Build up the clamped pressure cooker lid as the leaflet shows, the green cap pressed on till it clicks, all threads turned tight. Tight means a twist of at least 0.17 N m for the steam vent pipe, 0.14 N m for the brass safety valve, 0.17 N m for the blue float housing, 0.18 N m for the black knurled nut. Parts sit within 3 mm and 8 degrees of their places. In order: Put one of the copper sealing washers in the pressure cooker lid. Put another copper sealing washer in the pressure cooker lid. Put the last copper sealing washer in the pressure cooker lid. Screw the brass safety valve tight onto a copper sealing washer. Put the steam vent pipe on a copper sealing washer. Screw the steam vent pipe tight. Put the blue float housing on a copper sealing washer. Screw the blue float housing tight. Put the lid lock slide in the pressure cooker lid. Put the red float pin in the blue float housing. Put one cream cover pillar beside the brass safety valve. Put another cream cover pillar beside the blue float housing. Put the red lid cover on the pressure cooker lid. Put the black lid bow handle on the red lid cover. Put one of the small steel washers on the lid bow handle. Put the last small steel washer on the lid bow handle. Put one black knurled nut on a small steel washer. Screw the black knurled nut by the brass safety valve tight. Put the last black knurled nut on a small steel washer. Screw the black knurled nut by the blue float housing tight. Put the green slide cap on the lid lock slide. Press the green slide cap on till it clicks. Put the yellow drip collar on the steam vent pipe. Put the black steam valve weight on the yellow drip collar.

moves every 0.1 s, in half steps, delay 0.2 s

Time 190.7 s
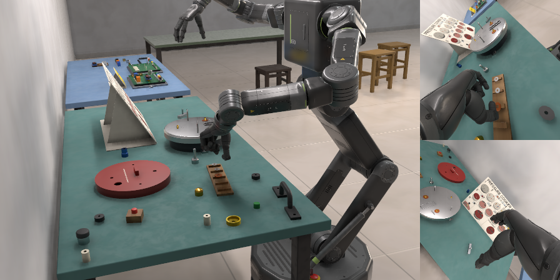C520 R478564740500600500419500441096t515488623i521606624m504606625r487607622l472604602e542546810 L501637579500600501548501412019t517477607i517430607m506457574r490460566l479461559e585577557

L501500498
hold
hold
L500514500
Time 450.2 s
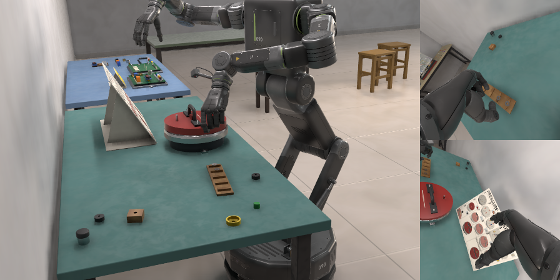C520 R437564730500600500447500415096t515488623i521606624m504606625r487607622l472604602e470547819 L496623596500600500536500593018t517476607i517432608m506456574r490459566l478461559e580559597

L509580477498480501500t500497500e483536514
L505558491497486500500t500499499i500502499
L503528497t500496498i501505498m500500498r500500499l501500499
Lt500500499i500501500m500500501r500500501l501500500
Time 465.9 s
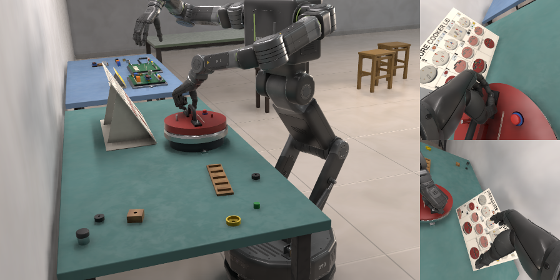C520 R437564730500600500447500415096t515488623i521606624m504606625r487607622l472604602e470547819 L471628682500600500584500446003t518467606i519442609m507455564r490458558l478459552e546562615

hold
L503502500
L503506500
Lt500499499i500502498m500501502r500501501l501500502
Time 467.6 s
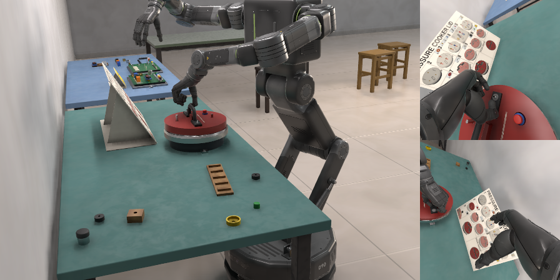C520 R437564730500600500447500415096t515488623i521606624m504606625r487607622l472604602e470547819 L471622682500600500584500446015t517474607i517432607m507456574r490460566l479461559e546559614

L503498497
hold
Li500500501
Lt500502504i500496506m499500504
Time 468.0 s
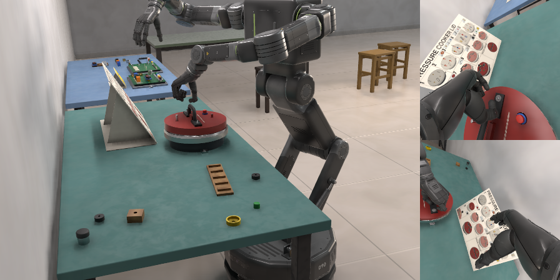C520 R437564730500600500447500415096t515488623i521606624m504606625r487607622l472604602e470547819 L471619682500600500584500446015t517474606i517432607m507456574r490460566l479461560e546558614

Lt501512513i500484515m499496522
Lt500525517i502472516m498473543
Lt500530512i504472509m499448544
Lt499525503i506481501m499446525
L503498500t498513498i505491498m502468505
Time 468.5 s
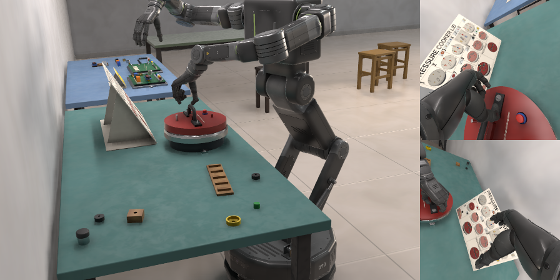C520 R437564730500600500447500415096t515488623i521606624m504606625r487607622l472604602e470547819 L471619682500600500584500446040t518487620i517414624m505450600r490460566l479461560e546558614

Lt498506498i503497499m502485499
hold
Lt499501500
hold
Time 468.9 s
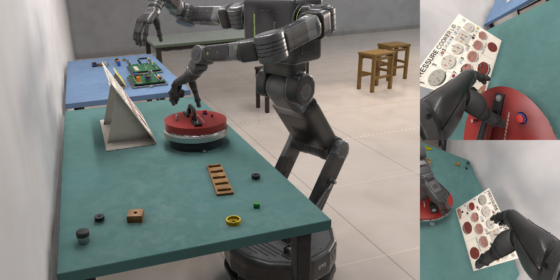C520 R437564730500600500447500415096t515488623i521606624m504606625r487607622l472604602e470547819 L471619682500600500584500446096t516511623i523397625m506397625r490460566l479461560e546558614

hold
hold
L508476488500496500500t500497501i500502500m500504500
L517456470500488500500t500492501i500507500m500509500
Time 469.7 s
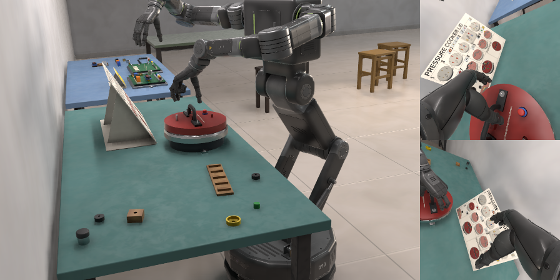C520 R436564730500600500447500415096t515488623i521606624m504606625r487607622l472604602e470547819 L474612677500600500588500452085t515504624i523405626m506403625r490460566l479461560e551554610

L556486400500468500500t500487500i500512500m500512500e587484458
L557488399500468500500t500488500i500512500m500511500
L557492399500470500500t500491500i500505500m500505500
L557496396499470498500t500498500i500504500m500503500
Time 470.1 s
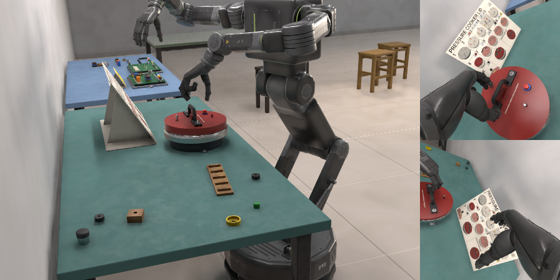C520 R437564730500600500447500415096t515488623i521606624m504606625r487607622l472604602e470547819 L484607657499600500596501472055t515489624i523418626m506419625r490460566l479461560e568550600

L557500399500470497500t500502500i500501500m500500501
L557504399502470499500t500498500i500503500m500503500r500500499l500500499
L557508399500470500500t500498500i500501500m500501500r500499500l501500500e586498495
L556510398500468500500t500496500i500502500m500502500e584498499
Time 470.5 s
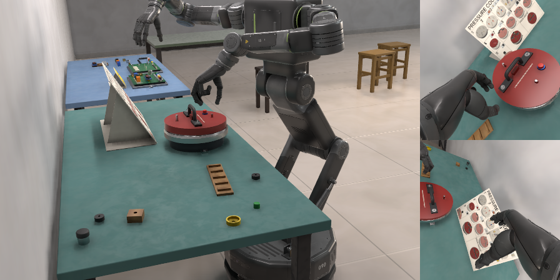C520 R437564730500600500447500415096t515488623i521606624m504606625r487607622l472604602e470547819 L495606637500600500600500493043t515483624i523425625m506425625r490460566l479461560e587550594

L554514399500468500500t500499500i501500500m500499500r500500501e577494502
L554518399499470498500e569500506
L554522399499470498500i500499500m500499500e566504508
L554526402500470500500e560506510
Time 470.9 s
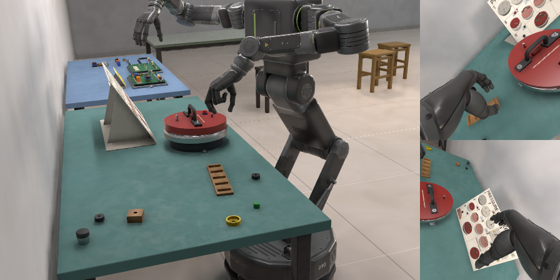C520 R437564730500600500447500415096t515488623i521606624m504606625r487607622l472604602e470547819 L506609617500600501599500514038t515480624i524427625m506427625r490459566l479461560e605549594

L554534402500470500500e553508511
L551542407500470500500e542508510
L550552410498470501500e530508509
L545560416497472500500
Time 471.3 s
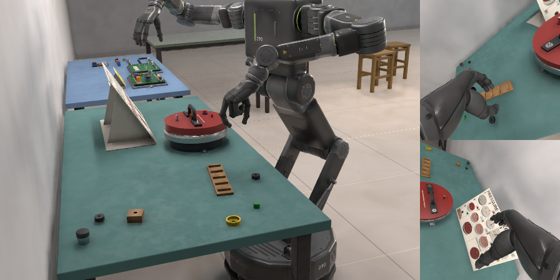C520 R437564730500600500447500415096t515488623i521606624m504606625r487607622l472604602e470546819 L517614597500600501594500535039t515480624i524426626m506426625r490460566l479461560e617550596

L538572430499476498500
L530580448500478500500
L519580466500482500500
L510568481498488501500
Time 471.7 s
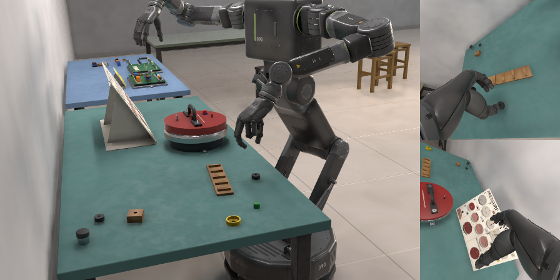C520 R437564730500600500447500415096t515488623i521606624m504606625r487607622l472604602e470547819 L526626580500600500585500552039t515480624i524426626m506426625r490460566l479461560e622553597

L502540493498494501500
L502514499
hold
hold
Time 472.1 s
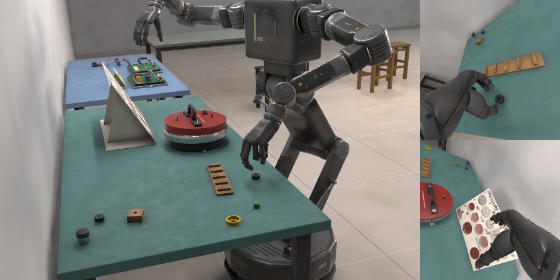C520 R437564730500600500447500415096t515488623i521606624m504606625r487607622l472604602e470547819 L529640575500600500580500560039t515480624i524426626m506426625r490460566l479461560e620557597

hold
L500500500
L500502500
L498514501
L498526501
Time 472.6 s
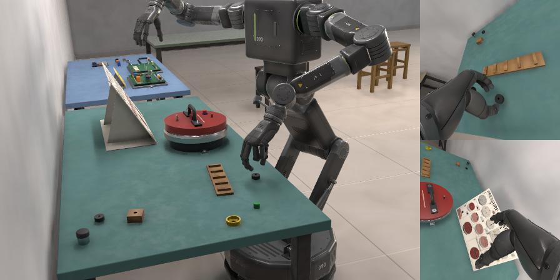C520 R437564730500600500447500415096t515488623i521606624m504606625r487607622l472604602e470547819 L529640575499600500580500560039t515480624i524426626m506426625r490460566l479461560e620558597

L500534503
L500534500
L500530500
L500522500
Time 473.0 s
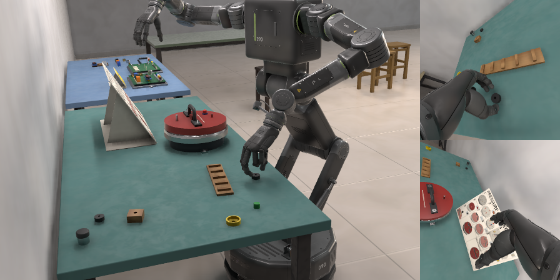C520 R437564730500600500447500415096t515488623i521606624m504606625r487607622l472604602e470547819 L529645575500600500580500560039t515480624i524426626m506426625r490460566l479461560e618560597

hold
hold
hold
Lt500497500i500503500m500503500
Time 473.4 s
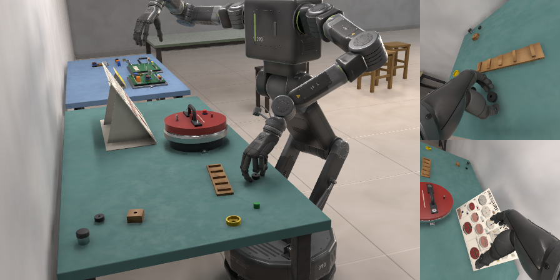C520 R437564730500600500447500415096t515488623i521606624m504606625r487607622l472604602e470547819 L529649575499600500580500560039t515480624i524426626m506426625r490460566l479461560e617562597

Lt500495500i500505500m500505500
L500500500t500495500i500505500m500505500
Lt500495500i500505500m500505500
Lt500496500i500505500m500505500
Lt500496500i500506500m500505500
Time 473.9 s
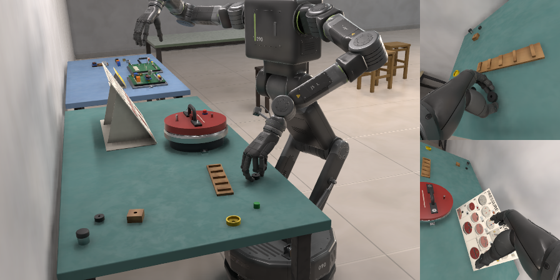C520 R437564730500600500447500415096t515488623i521606624m504606625r487607622l472604602e470547819 L529650575499600500580500560029t515475624i524431626m506431625r490460566l479461560e617562597

Lt500495500i500506500m500505500
Lt499500500i500506500m500501500
Lt500496499i500502499m500502499r500500499
Lt501490497i499503498m500504498r500500497l500500498
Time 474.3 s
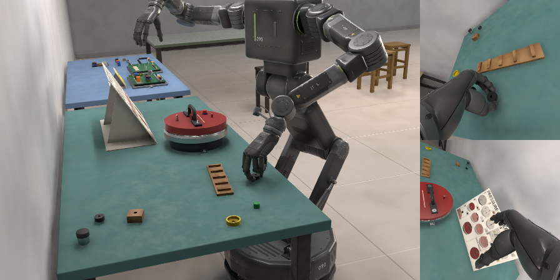C520 R437564730500600500447500415096t515488623i521606624m504606625r487607622l472604602e470547819 L529650575499600500580500560021t515472625i524437626m506436626r490460566l479461560e616562597

Lt502485496i499504498m500506498
Lt501487496i499505498r500500497l500500497
Li499507498m500507497r500500497
Lt501488497r500500497l501500498
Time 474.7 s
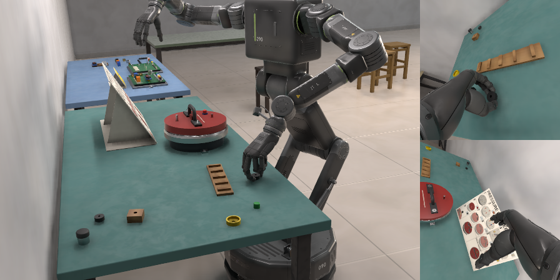C520 R437564730500600500447500415096t515488623i521606624m504606625r487607622l472604602e470547819 L529650575500600500580500560019t516471624i524437625m506436625r490460564l479461558e616562597

Lt501487497r500500497l501499498
Lr500500497l501499498
Lt501486496l500500498
Lr500499497l500500498
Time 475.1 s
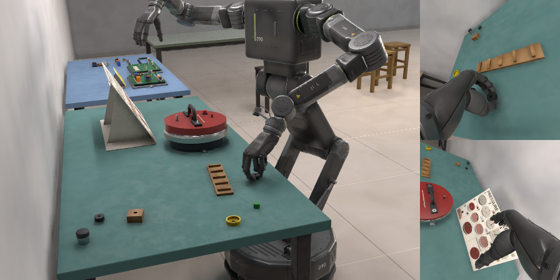C520 R437564730500600500447500415096t515488623i521606624m504606625r487607622l472604602e470547819 L529650575500600500580500560019t515471624i524438625m506437625r490460560l479460555e616562597

Ll500500498
hold
hold
Lt501486496r499499499l500499499
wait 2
L498478501500498500500r500498499l500499499
L498454504500496500500
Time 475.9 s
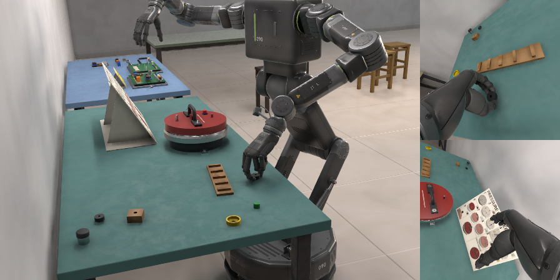C520 R437564730500600500447500415096t515488623i521606624m504606625r487607622l472604602e470547819 L529650575499600500580500560019t516471624i524438625m506436625r490458556l478459551e616562597

L490430513500494500500e510470497
L482420528500490500500
L467416548500486500500
L456422567502484499500
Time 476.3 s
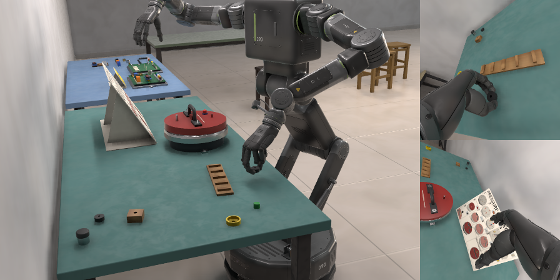C520 R437564730500600500447500415096t515488623i521606624m504606625r487607622l472604602e470547819 L528642576499600500578500562019t516471624i524438625m506436625r490457556l478458550e618559597

L448436579502484499500
L445446584500484500500
L441454586499482498500e420502490
L440458588499482498500e407502493
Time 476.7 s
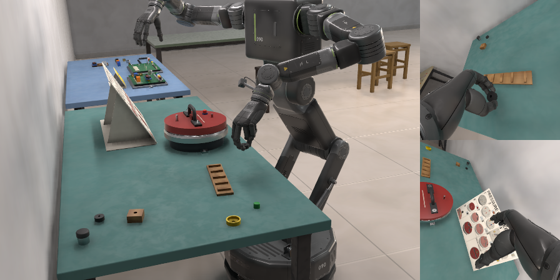C520 R437564730500600500447500415096t515488623i521606624m504606625r487607622l472604602e470547819 L520627588500600500572500570019t516471624i524438625m506436625r490457556l478458550e614557596

L440466591500482500500e396502499
L439470593500482500500
L438476595502482499500
L438478592502482499500
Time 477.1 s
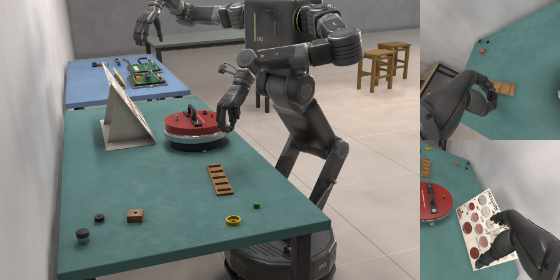C520 R437564730500600500447500415096t515488623i521606624m504606625r487607622l472604602e470547819 L508618606499600500562501578019t516471624i524438625m506436625r490457556l478458550e596557594

L439482593500480500500e380512536
L439486593500480500500e379508547
L443492588500482500500e389512554
L448500579500484500500e405512554
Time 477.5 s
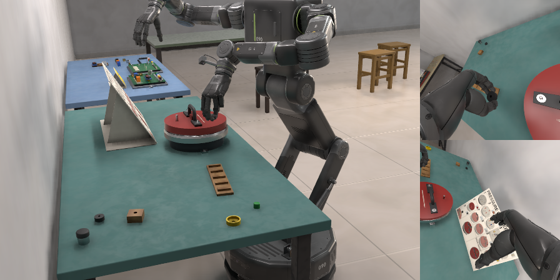C520 R437564730500600500447500415096t515488623i521606624m504606625r487607622l472604602e470547819 L495614625500600500551500586019t516471624i524438625m506436625r490457556l478458550e572560599

L459510564500488500500
L471516547500490500500
L487512526
L498504510
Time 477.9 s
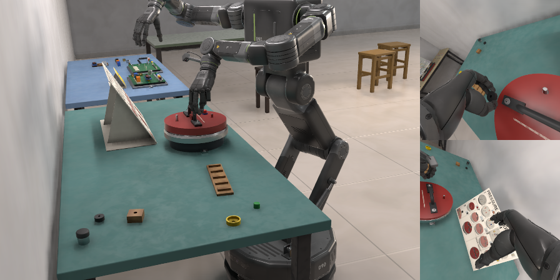C520 R436564730500600500447500416096t515488623i521606624m504606625r487607622l472604602e470547819 L484614641500600500541500591019t516471624i524438625m506436625r490457556l478458550e553562610

hold
hold
hold
hold
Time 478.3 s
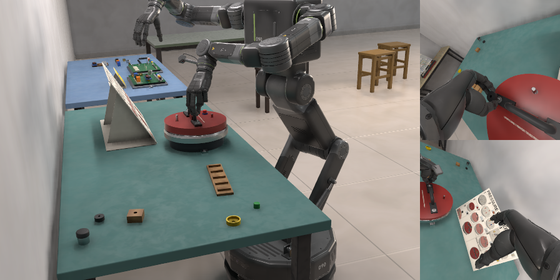C520 R437564730500600500447500415096t515488623i521606624m504606625r487607622l472604602e470547819 L482616645500600500539500592019t516471624i524438625m506436625r490457556l478458550e549564613

L503510500
L503520500
L503522500
L503518500
L503514500
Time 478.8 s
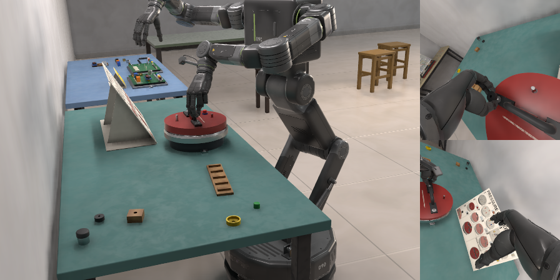C520 R437564730500600500447500415096t515488623i521606624m504606625r487607622l472604602e470547819 L482618645500600500539500592019t516471624i524438625m506436625r490457556l478458550e549565613

L503510500
L502506499
L502506499
hold
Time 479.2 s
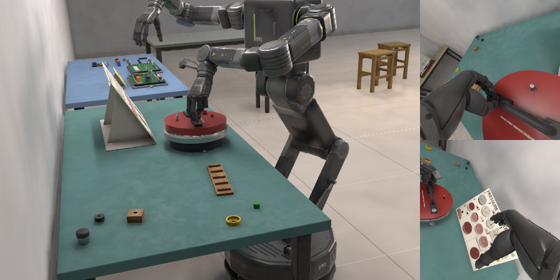C520 R437564730500600500447500415096t515488623i521606624m504606625r487607622l472604602e470547819 L482621645500600500539500592019t516471624i524438625m506436625r490457556l478458550e550567614

hold
hold
L502500499
L502504499500506500500
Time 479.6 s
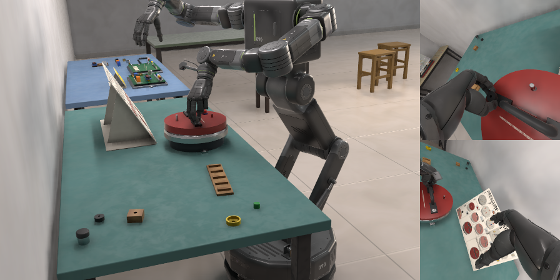C520 R437564730500600500447500415096t515488623i521606624m504606625r487607622l472604602e470547819 L482623645500600500539500592019t515471624i524438625m506436625r490457556l478458550e550568614

L502504499500532500500t502485496
L502500499500562500500e539478466
L502500499500580500500
L502500499501584502500e557468456
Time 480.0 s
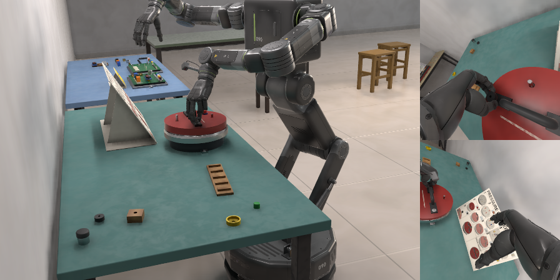C520 R437564730500600500447500415096t515488623i521606624m504606625r487607622l472604602e470547819 L482623645500600500551500586018t516471624i524438625m506436625r490457556l478458550e551567612

L502500499501584502500
L502500499501584502500
L502500499500586500500
L502500499500584500500e539468478
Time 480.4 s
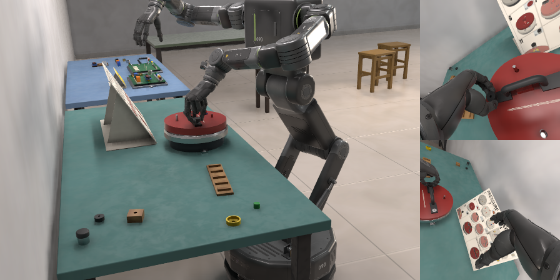C520 R437564730500600500447500415096t515488623i521606624m504606625r487607622l472604602e470547819 L482623645500600500590500544018t517471624i524438625m506437625r490457556l478458550e562561604

L503500500502582499500
L502500499503578500500
L502500499501552502500
hold
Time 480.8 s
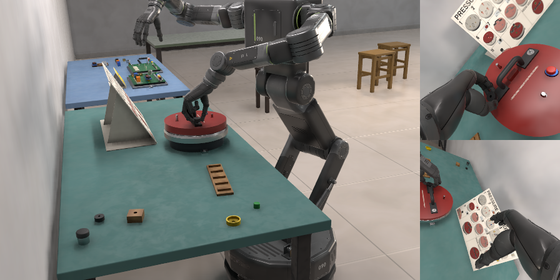C520 R437564730500600500447500415096t515488623i521606624m504606625r487607622l472604602e470546819 L483623645501600500599499487018t517470624i524438625m506437625r490457556l478458550e570555600

Lt499485495m500506498
hold
hold
L502494499t499492498i499503499m500503499
